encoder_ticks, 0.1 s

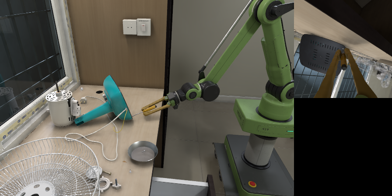R joints 70 29 148 -2 21 -30, 329 -778 42, 31 -88 -36, 73 46 -51, 10. Torso joints 14. Camera 1252 -644 606, -88 -12 -46, -13 99 0
2839,2382,3729,2023,2286,1709,10,14

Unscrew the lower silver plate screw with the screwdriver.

2842,2384,3728,2030,2283,1594,0,14
